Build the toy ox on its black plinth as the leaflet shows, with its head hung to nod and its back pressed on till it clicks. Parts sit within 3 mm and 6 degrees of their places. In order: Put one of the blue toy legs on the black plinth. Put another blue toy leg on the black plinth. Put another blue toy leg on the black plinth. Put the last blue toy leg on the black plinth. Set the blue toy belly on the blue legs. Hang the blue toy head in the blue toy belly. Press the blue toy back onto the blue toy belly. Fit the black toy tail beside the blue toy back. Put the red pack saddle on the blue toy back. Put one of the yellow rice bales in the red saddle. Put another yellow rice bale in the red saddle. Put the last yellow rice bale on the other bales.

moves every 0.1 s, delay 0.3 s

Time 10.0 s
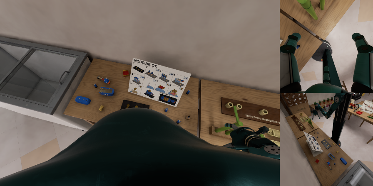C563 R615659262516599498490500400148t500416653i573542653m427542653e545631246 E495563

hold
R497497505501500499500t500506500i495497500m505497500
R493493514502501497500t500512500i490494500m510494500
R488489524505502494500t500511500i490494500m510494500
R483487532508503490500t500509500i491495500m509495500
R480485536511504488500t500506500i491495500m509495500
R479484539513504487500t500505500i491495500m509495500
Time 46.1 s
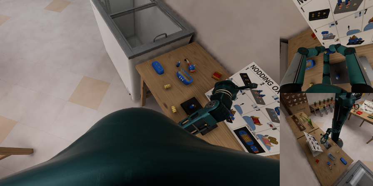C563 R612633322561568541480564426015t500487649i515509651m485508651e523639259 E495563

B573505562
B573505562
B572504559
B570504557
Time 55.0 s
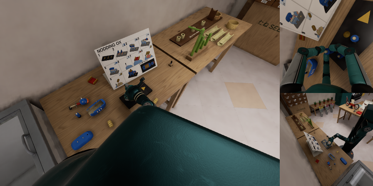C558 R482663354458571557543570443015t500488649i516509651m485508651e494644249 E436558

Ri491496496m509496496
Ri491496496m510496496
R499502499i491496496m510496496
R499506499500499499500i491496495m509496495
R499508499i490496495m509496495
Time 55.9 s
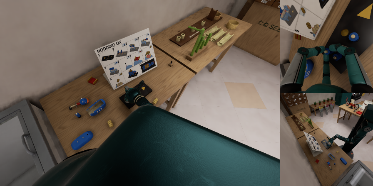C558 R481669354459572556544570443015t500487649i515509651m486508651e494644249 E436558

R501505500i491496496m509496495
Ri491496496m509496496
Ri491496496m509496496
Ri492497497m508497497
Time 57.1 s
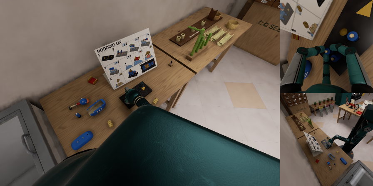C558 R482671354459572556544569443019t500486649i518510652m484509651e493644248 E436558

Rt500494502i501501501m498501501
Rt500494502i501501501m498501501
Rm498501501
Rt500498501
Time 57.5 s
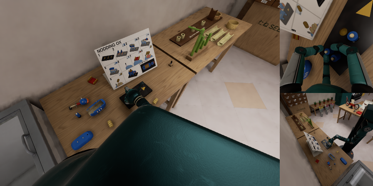C558 R482671354459572556544569443026t500481650i520511651m481511651e493644248 E436558

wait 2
R500491500
R499482499t500497500i503502500m497502500
R492477496500498498500t500496500i504502500m496502500
R482477492500494495500
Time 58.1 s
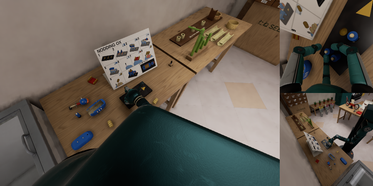C558 R482671354459572556544569443031t500476652i521512652m479512652e493644248 E436558

R469483486500490492500
R458490480500487491500
R453494477501485491500
R452496477501484493500
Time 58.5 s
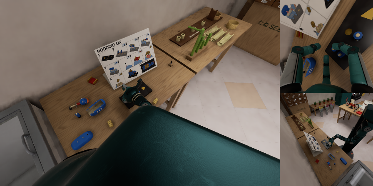C558 R478663352460573555549568445039t500472652i524514652m476514652e493644248 E436558

R452498477499484495500
R453498478499484496500
R453498478499484497500
R453499478498484499500
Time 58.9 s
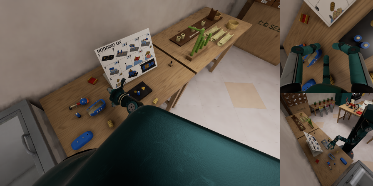C558 R459660343459578547567561458040t500472652i525514652m476514652e491645245 E436558

R453500478497483500500
R453501479496483501500
R456503482494483502500
R461505484493483503500
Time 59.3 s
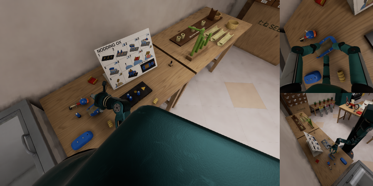C558 R439659333454581536578556474040t500472652i525514652m476514652e489644246 E436558

R465507486493483504500
R467510488494484505500
R473512492495488504500
R480513495497493502500
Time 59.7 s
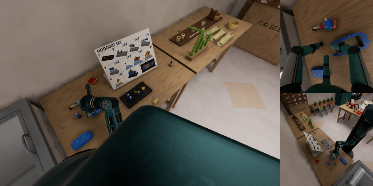C558 R420661324446582517582556490040t500472652i525514652m476514652e485643253 E436558

R490509498
R497503499500499501500
hold
hold
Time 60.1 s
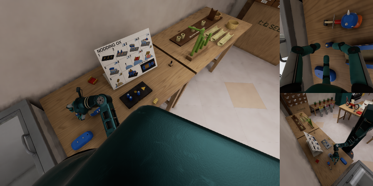C558 R408665320440580501580560499040t500472652i525514652m476514652e481641260 E436558

R499503501
R496507502
R493511501
R491513500t500502500i498499500m502499500
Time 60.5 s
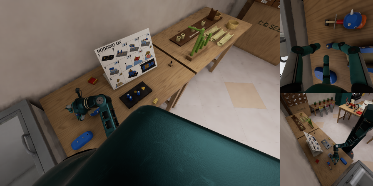C558 R407666320440580500580560501040t500472652i525514652m476514652e481641260 E436558

R491513500t500508500i493496500m507496500
R492510500t500512500i490494500m510494500
R495506500t500503500i498499500m502499500
Rt500504499i494497498m506497498
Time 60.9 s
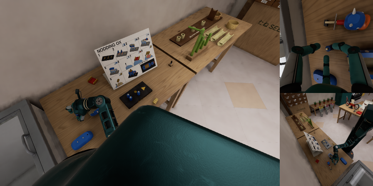C558 R404671320440580500580560501039t500472652i524514652m476514652e480641260 E436558

Rt500502500i498499500m502499500
Rt500504500i496498500m503498500
Rt500500499i499499500m501500500
Rt500502498i495497497m505497497
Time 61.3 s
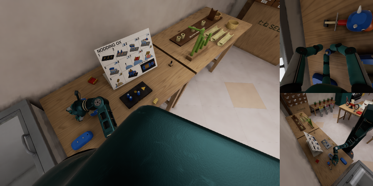C558 R402674320440580500580560501024t500480652i518510652m482510652e479641261 E436558

Rt500505497i491495495m509495495
Rt500506498i490495495m509495495
hold
hold
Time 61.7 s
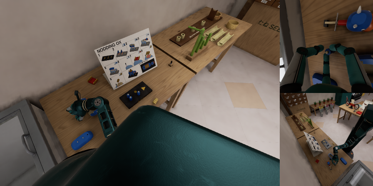C558 R402674320440580500580560501019t500483651i516509652m484509652e479641261 E436558

hold
hold
hold
Rt500499500
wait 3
R500490500
R502480501500501500500
R511471503501504498500
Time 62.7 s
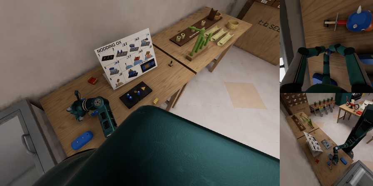C558 R402674320440580500580560501015t500488649i515509652m485509651e479641261 E436558

R522467505503508497500
R534469509505512497500
R541475512506514496500
R545482516505514496500
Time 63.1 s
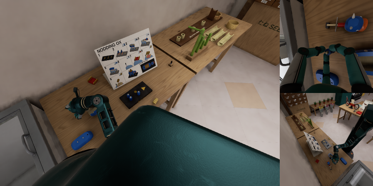C558 R405664321441581503581559498015t500488649i515509652m485509651e480641260 E436558

R546488520504514497500
R546494523504514497500
R546497524504513497500
R546499525503513498500
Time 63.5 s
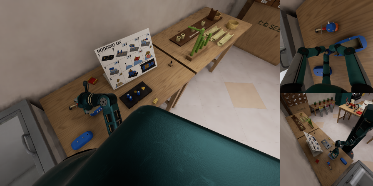C558 R423654328447582521582556486015t500488649i515509652m485509651e484643256 E436558

R546500525502513499500
R545501526501512500500
R545502526500512501500
R546502526499512502500
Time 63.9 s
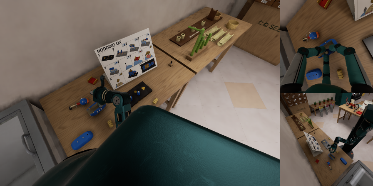C558 R443653338455582535579555473015t500488649i515509652m485509651e488643254 E436558

R546502525499511502500
R546503525499511503500
R546504526498511504500
R546504526497510505500
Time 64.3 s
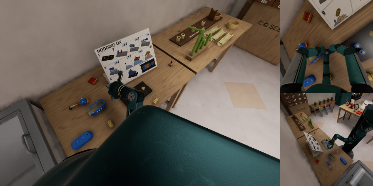C558 R460654348459582541573556461015t500488649i515509652m485509651e492643257 E436558

R545507525496509506500
R539514521497508505500
R531520517498507504500
R517523509498504502500
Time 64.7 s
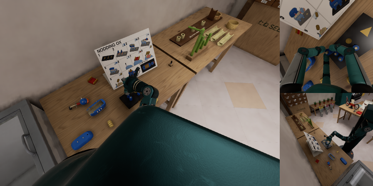C558 R483655361460580544561559447015t500488649i515509652m485509651e498640264 E436558

R506521503
R500514500
hold
hold
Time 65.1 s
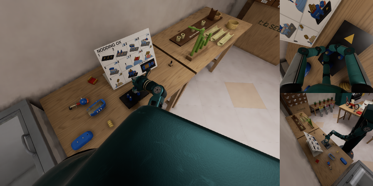C558 R493663367459580545553560441015t500488649i515509652m485509651e503638270 E436558

hold
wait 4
R499504499500500501500
R499507499
R499509500
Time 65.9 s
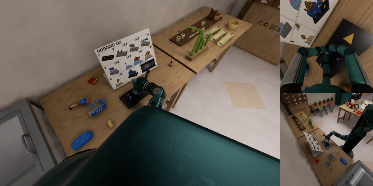C558 R494666367460580545553560441015t500488649i515509652m485509651e503638269 E436558

R500508501
R500507500
R500506500
R500504500
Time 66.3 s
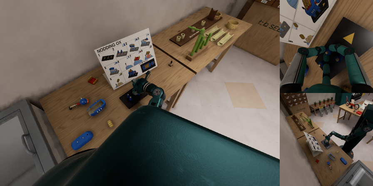C558 R493669367459580545553560440015t500488649i515509652m485509651e502638269 E436558

hold
hold
hold
hold
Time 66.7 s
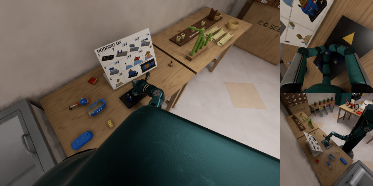C558 R493671367459580545553560440015t500488649i515509652m485509651e502638269 E436558

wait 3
Rt500499500i493496496m507496496
Rt500494502i498499499m502499499
Rt500489503i504502500m496502501
Rt500489503i506503501m494503501
Ri506503501m494503501
hold
Ri502501500m499501500
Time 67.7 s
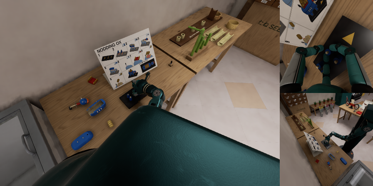C558 R493671367459580545553561441023t500480651i517510652m483510652e502638269 E436558

hold
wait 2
R500490500
R499481499t500497500i502501500m497501500
R495474497502499497500t500491500i507504500m493504500
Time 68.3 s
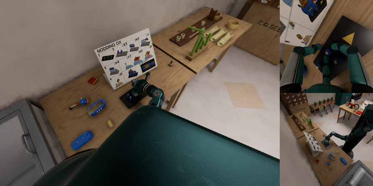C558 R493671367459580545553560440033t500475653i522513652m478512652e502638269 E436558

R488472494503497494500t500486500i512507500m488507500
R480477490504494490500t500483500i515509500m485509500
R473484487505491487500t500483500i516509500m484509500
R469491485505490486500t500484500i514508500m485508500
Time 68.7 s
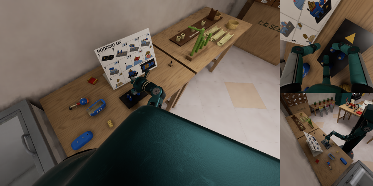C558 R492663366461580546555560442043t500470653i526515652m474515652e502638268 E436558

R468494484504489486500t500490500
R467497483502488486500i505503500
R466498483501487486500
R464501483500487487500
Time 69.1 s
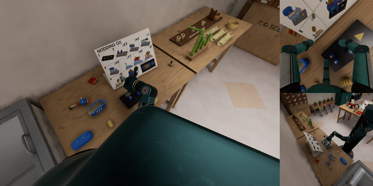C558 R482657361469583547570553452080t500451653i542524653m458524652e497640265 E436558

R462504483498486488500
R460506484497485489500
R460507485496485490500
R460509487494486491500
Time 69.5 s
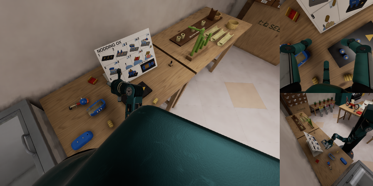C558 R466657353480588543589535470091t500446653i546527652m453527652e492641263 E436558

R462509488493486491500
R466506489492486491500
R470504490490487491500
R474502491489488491500
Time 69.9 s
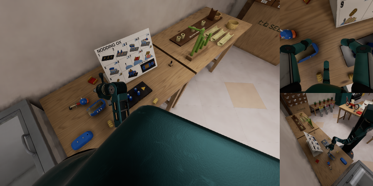C558 R449660346486593533597519488091t500446653i546527652m453527652e486640266 E436558

R478500492489488491500
R481499492488488491500
R483498491487489492500
R485499491487490493500
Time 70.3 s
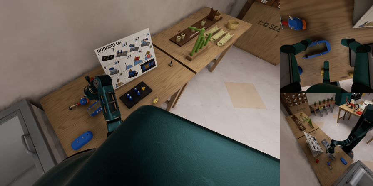C558 R437662342494598517600505506091t500446653i546527652m453527652e478635275 E436558

R486500492488490493500
R490503494490492495500
R494505496493495497500
R497504498496498498500
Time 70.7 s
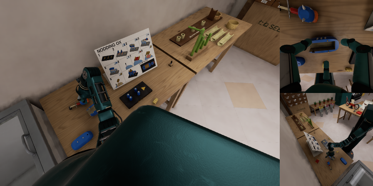C558 R430662337505600499597495522091t500446653i546527652m453527652e470628284 E436558

R499501499
hold
hold
R500506500
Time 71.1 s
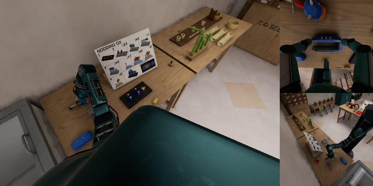C558 R428663336510599490596493529091t500446653i546527652m453527652e466623289 E436558

R500512500
R500517500
R500520500t500503500i498499500m503499500
R500520500501499501500t500508500i493496500m507496500
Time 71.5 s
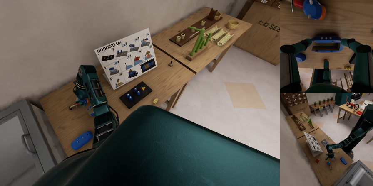C558 R428665336510599490596493529091t500446653i546527652m453527652e466623289 E436558

R500517500t500512500i490494500m511494500
R500510500500500500500t500512500i490494500m510494500
Rt500500499i490494500m499501500
R500501500t500505499i493496499m509495499
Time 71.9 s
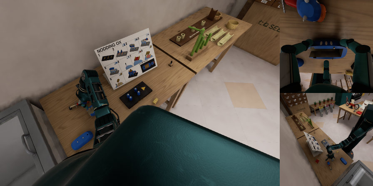C558 R428673336510599491595493529082t500451653i543525653m457525652e467625287 E436558

Rt500511497i487493496m519489495
Rt500517496i483491494m527484492
Ri483491495
Rt500513497i484492495m524486494
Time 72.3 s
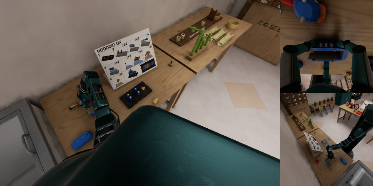C558 R428675336510599491595493529072t500456652i536521653m458524653e467625287 E436558

Ri485493496
Ri485493496
Ri484494496
Ri484494496m524485494
Ri484494496m524485494
Ri484495496m524485494
Ri484495496m524485494
Ri484496496m524485494
Ri484496496m524485494
R500498500i484497496m524485494
R500490500i483497496m524485494
R500482501501499501500t499511498i483497496m524484494
R500481504505495503500t499511497i484498496m524484493
R501484508510490506500t499511497i484498496m524484493
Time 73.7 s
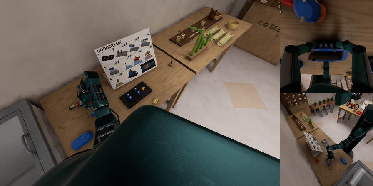C558 R428675336510599491595493529068t500460652i534519652m458524653e467625287 E436558

R502489512513486507500t499511497i484499496m524484493
R501492514515484507500t499510497i484499496m524484493
R500494514515483506500t499510497i484499496m524484493
R500495514516483504500i484500496m524484493
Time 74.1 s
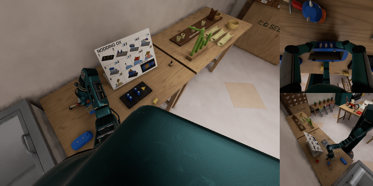C558 R428668338506600499593495536068t500460652i534519652m458524653e468626287 E436558

R499496515516483503500t499510498i484500496m524484493
R499496515517482503500t499510498i484500497m524484493
R499496516517482501500t499510498i484501497m524484493
R497496517517482500500t499510498i484501497m524484493
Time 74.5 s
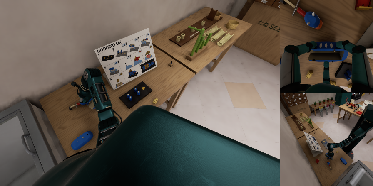C558 R428665344494598521582492556068t500460651i534519651m458525653e470628284 E436558

R495496519518481498500t499510498i484501497m524484493
R494496520518480496500t499510498i484502497m524484493
R491495520518479493500t499510498i484502497m523484493
R489495521518478491500t499510498i484502497m523484493
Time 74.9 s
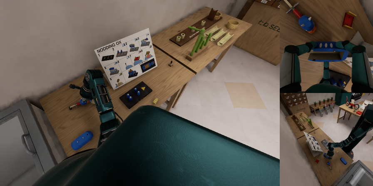C558 R427663351485591540568480571068t500460652i534519652m458524653e471629283 E436558

R487496520517476489500t499510498i484502497m523484493
R486496518517475487500t499510497i484502496m523484493
R487496515516474486500t499510497i484502496m523483493
R488498510515473486500t499510497i484502496m523483493
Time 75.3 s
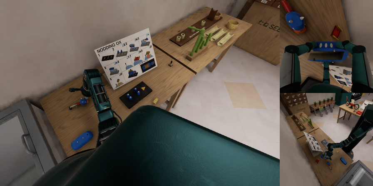C558 R423661361475578558538453580068t500460652i534519652m458524652e469628284 E436558

R491500504515473486500t499510498i484502497m523483493
R494501500516474487500t499510498i484502497m523483493
R497502496516474488500t499510498i484502497m523483493
R500503493517475488500t499510498i484502497m523483493
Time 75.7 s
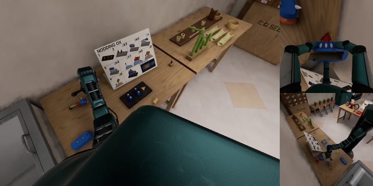C558 R417659368466569564496431572068t500460652i534519651m458524652e465624287 E436558

R505503491518475487500t499510498i484503497m523483493
R510503489518475487500t499510497i484503497m523483493
R518502488517475485500t499510497i484503497m523483493
R527501486516475483500t499510497i484503497m523483493
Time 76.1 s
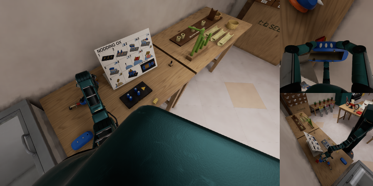C558 R415660367453561564458421545068t500460652i534519651m458524652e466628282 E436558

R538499486512477482500t499510498i484503497m523483493
R547497487507480480500t499510498i484503497m523483493
R552495490502484480500t499510498i484503497m523483493
R554494493497487481500t499510498i484503497m523483493
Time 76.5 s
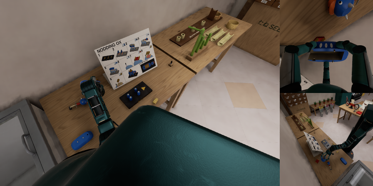C558 R423661362443557559432427504068t500460651i534519651m458524652e472635273 E436558

R553493495493490482500t499510498i484503497m523483493
R552492496492492482500t499510497i484503497m523483493
R551492497491494482500t499510497i484503497m523482493
R550493498489496483500t499510497i485503497m523482493
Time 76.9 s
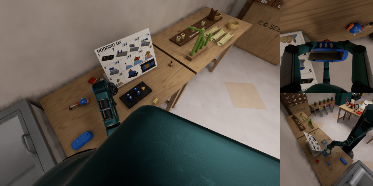C558 R444659357447571547416449481068t500460652i534519651m458524652e479638270 E436558

R549493499488497484500t499510498i485503497m523482493
R547494500488497484500t499510498i484503497m523482493
R546495500489498484500t499510498i484503497m523482493
R543498500489499485500t499510498i484503497m523482493
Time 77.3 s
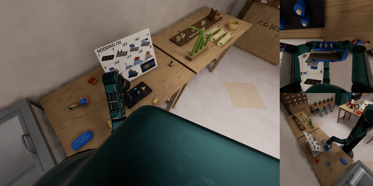C558 R467657355464588532407470478068t500460651i534519651m458524652e482635277 E436558

R532504500492499489500t499510498i485503498m523482493
R518509500496500493500t499510498i485503498m523482493
R508507499498500497500t499510498i484503498m523482493
Rt499510498i484503497m522482493
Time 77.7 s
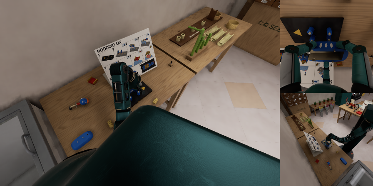C558 R487655354484598515403488478068t500460652i534520651m458524652e485630285 E436558

R500500500t499510498i484503497m522482493
Rt499510498i484503497m522482493
R499501500t499510497i484503497m522482493
R499503500500500499500t499510497i484503497m522482493
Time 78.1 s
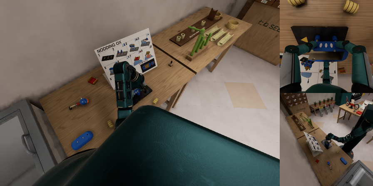C558 R493658354490599510403492478068t500460652i534520652m458524652e486630286 E436558

R499506500500500498500t499510497i484503497m522482493
R500507500t499510498i484503497m522482493
R500507500t499510498i484503497m522482493
R500507500t499510498i484503497m522482493
R500506500t499510498i485503497m522482493
